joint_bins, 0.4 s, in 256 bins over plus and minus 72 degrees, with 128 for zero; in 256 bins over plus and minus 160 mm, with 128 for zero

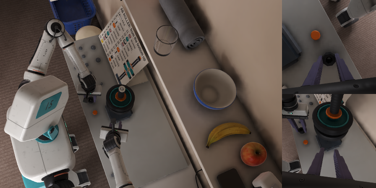R joints 125 39 -116 133 -96 38 40, 387 -3 216, 31 53 -79, 87 -50 0, 29. L joints -57 131 35 133 -93 55 -37, 321 235 45, 0 0 -100, -93 38 0, 37. Torso joints 349. Base. Camera 186 -373 1586, 26 32 -91, 92 -38 13

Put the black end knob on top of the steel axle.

128 128 128 128 128 128 128 58 146 124 135 127 152 142 171 53 128 128 128 128
